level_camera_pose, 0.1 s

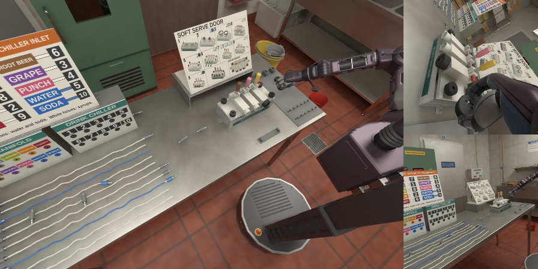R 456 735 753, -14 94 31, -98 -17 7, 33, tips 12 16 104, 20 61 105, 5 62 105, -8 36 47, -18 35 42. Base. Camera 1703, 3 86 52, 100 -4 0
R614684438486594531402483507033t500500500i500500500m500500500r500500500l500500500 B500500500

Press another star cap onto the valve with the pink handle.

R609683432481587545402481496019t503534488i498482495m499482494r500499501
